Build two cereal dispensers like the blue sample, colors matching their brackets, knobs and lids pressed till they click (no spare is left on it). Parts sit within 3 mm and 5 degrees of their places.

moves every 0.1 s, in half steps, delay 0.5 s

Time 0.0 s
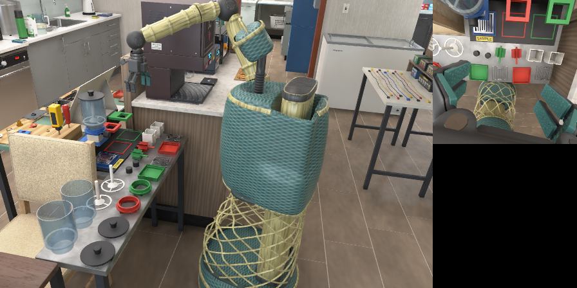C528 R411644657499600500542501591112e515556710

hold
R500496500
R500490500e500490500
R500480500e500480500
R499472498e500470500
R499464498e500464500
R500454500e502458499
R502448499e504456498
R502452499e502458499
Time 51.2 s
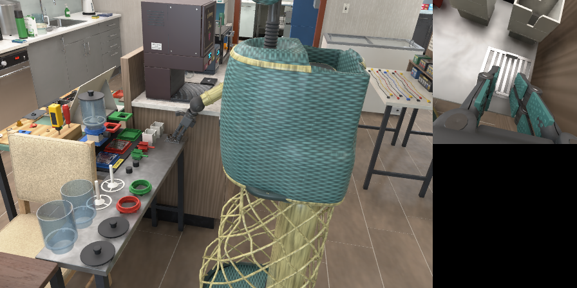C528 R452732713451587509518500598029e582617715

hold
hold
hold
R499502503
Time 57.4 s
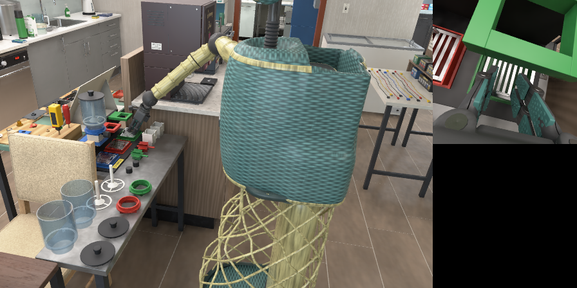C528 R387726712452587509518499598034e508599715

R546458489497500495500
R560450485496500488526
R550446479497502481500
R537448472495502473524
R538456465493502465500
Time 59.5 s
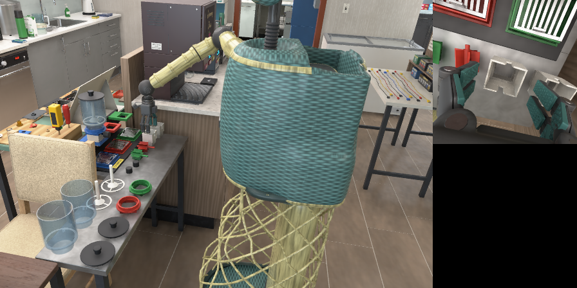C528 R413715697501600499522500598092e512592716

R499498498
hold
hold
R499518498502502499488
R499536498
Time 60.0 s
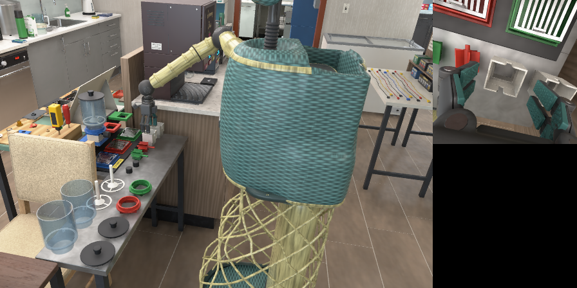C528 R413715697501600499522500598092e512592716

R501544497
R500538500e485514497
R502522499
hold
R499498498
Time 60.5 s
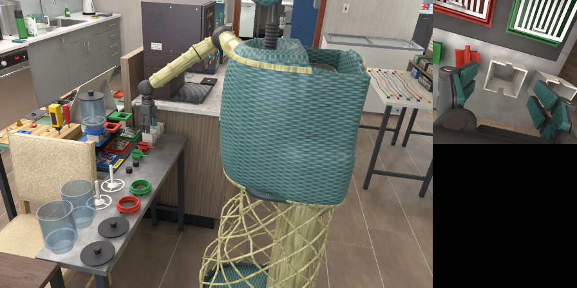C528 R413716697501600500523500597091e511592716

R499498498500500500493
hold
hold
hold
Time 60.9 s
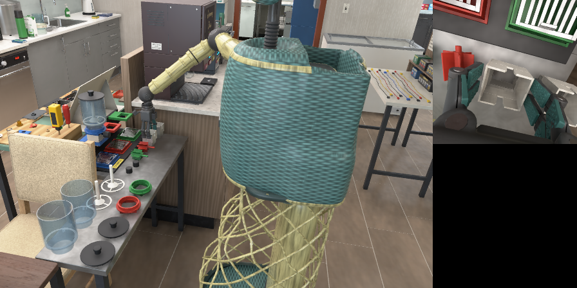C528 R413724697502600500523500597080e507594715

R502498499501500502460
R502498499501500502460
R502498499500500500490
R499498498500500500490
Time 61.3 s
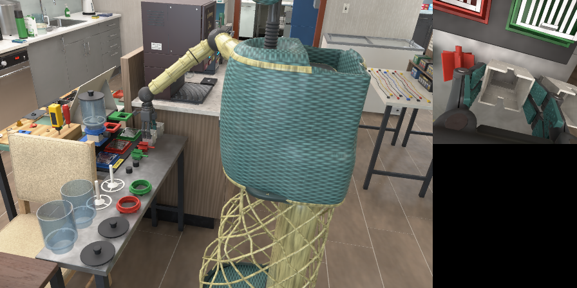C528 R413724697501600500523500597073e507594714

R499498498500500500490
hold
hold
hold
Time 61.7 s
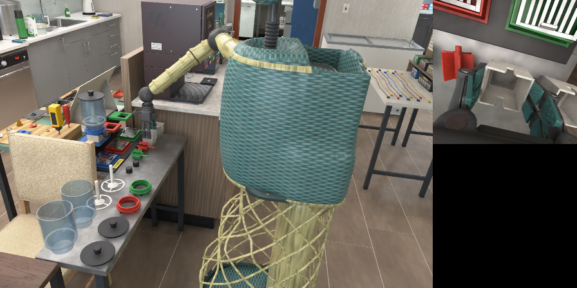C528 R413724697501600500523500597067e507595715

hold
R499474498
R495448496
R480422488503500501500
R463410476504498503500e501472497
R444406466505498502500e479470490
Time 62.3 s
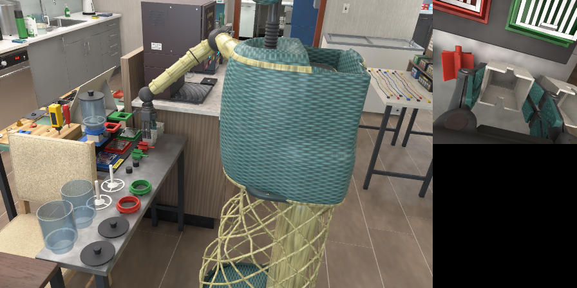C528 R413724697501600500523500597067e507594715

R431408459505498502500e459464483
R422410455505498502500e448462478
R422416455506500503500e443460473
R417426457506500503500e433462467
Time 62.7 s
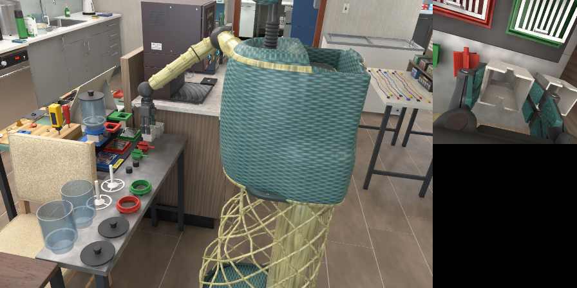C528 R412717696500600500523500597067e510591715

R407434456505498504500
R405450459504498503500
R411466463505498504500
R429488472505498504500e438492463
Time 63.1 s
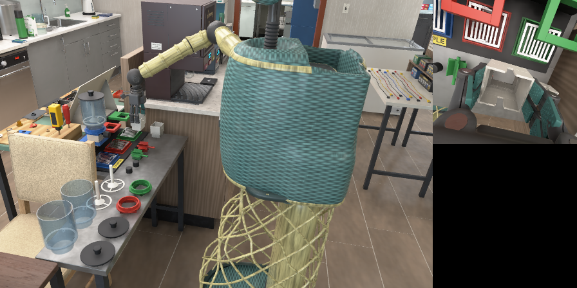C528 R397695688498600504521496598067e503584712

R450508481e452508473
R473530491
R489538497501500502500
R499528498
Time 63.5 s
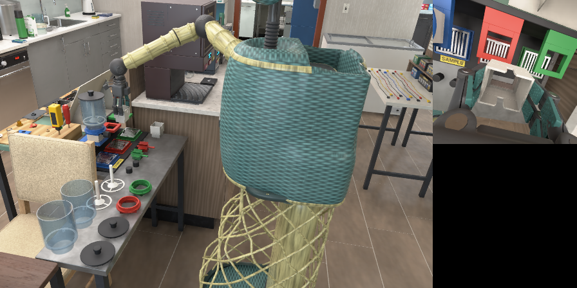C528 R378681679496600508521493598067e487576704

R501508497
hold
hold
hold
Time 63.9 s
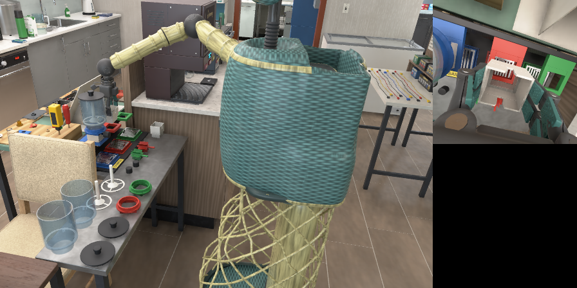C528 R366682674495599509520492598067e476576697

hold
R501506502
R499512503
R499514503
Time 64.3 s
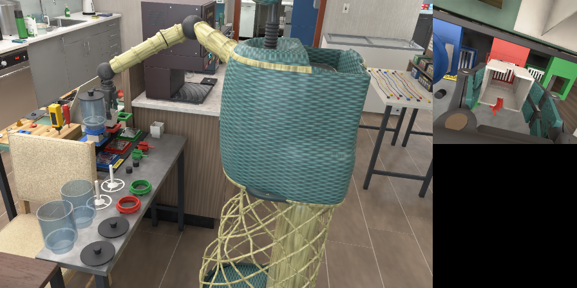C528 R366686674494599510520492598067e475577697

R498514501
R501508497
R503502494
R503504496500500500500
R500512500496500497500
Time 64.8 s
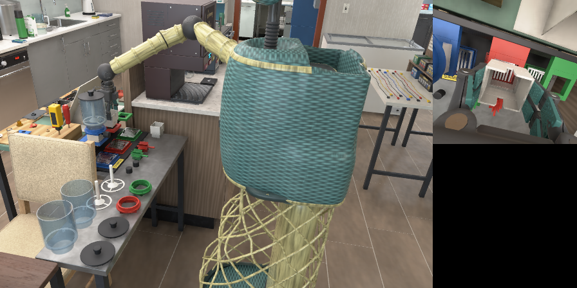C528 R366687675494599510520492598067e475578696

R496518505488500490500
R494520510482500487500
R497518506486500491500e491532500
R499512503
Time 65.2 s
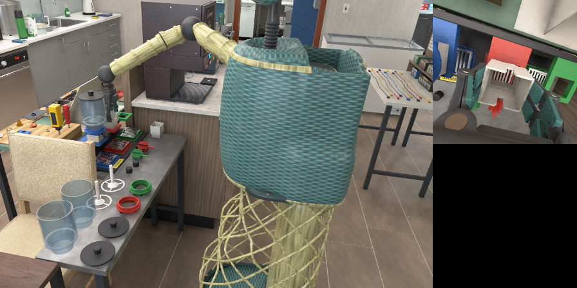C528 R366689675494599510520491598067e474579696

R502506499
R501506497
hold
hold
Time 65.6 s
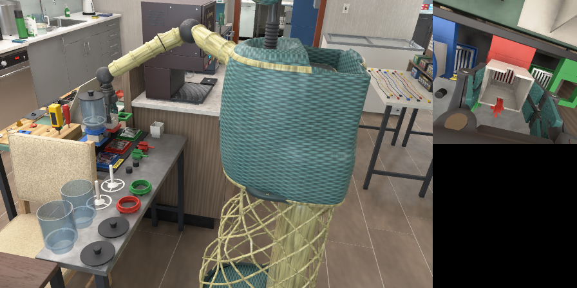C528 R365693676500600502520498598067e472582695

hold
hold
R502500499500500500513
hold
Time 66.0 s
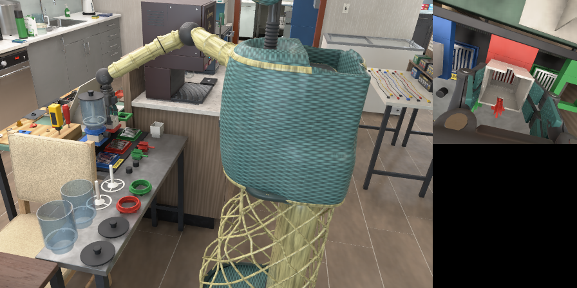C528 R365695676501600500520500598067e471585695

hold
hold
R499498498
hold
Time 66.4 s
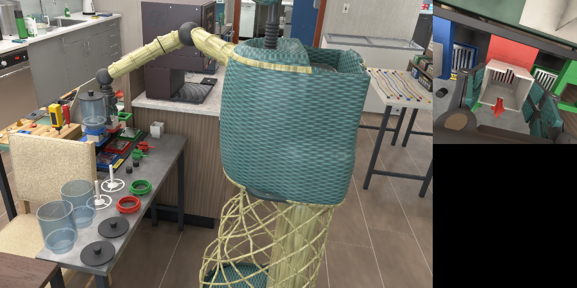C528 R365696676501600500520500598067e471585695

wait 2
R501478497
R502456499500500500495
R505442502
R513442504500500500489
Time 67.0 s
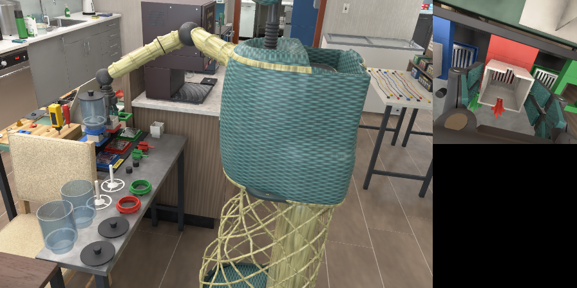C528 R365696676501600500520500598080e471585695

R532460510e539484523
R554484522500502500486e557498536
R579510535e576510546
R596526542500502500484e587516550
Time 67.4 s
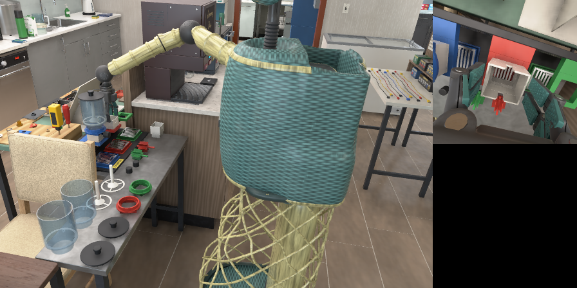C528 R365691676501600500520500598078e472583696

R604544548e590524548
R599554552499502498500e587530542
R595562557499504498500e585534537
R589560562e580538533
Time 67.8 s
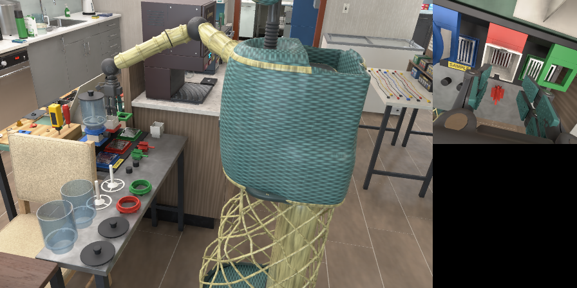C528 R372683679501600500520500598056e481579701

R586548575
R580536585500502500500
R565534577
R546536562
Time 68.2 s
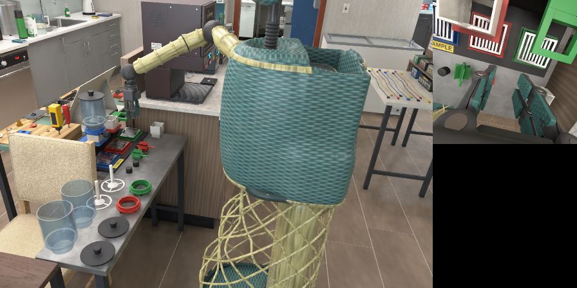C528 R395694691501600500522500598040e500584711

R524542537
R513546516502502499500
R505528502
R504508498
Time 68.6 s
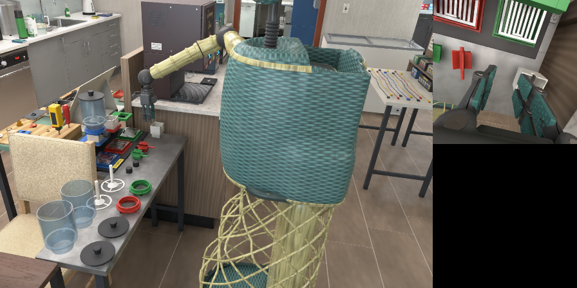C528 R413704708500600500524500597040e518592717

hold
R498494492
R498500492500500500478
R498516492e490508498
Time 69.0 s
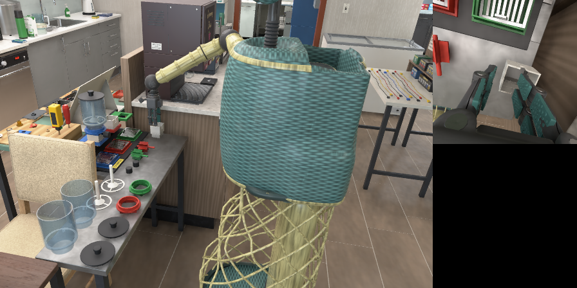C528 R418714716501600500524500597040e522595718

R501534493e480514497
R500542496
R501540497
R500524500
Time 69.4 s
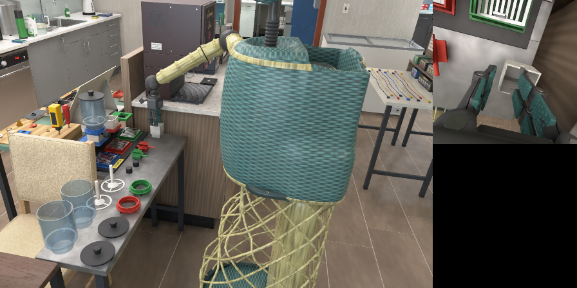C528 R418714716501600500525500597039e522595718

R503510501
hold
R502502499500500500491
R500502500
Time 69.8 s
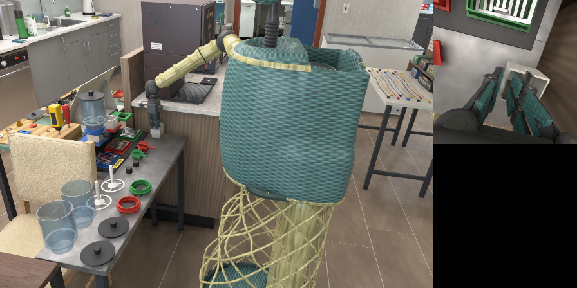C528 R418720715501600500525500597018e519596718

hold
hold
hold
hold
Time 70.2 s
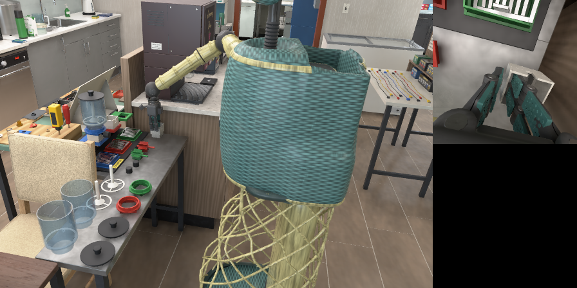C528 R418723714501600500525500597018e517596717

R501498497501500502493
hold
hold
hold
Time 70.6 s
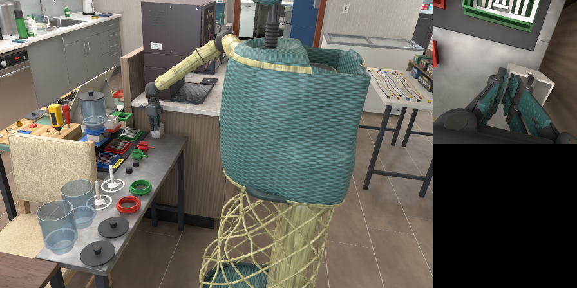C528 R418723715501600500525500597007e516597717

hold
hold
hold
hold
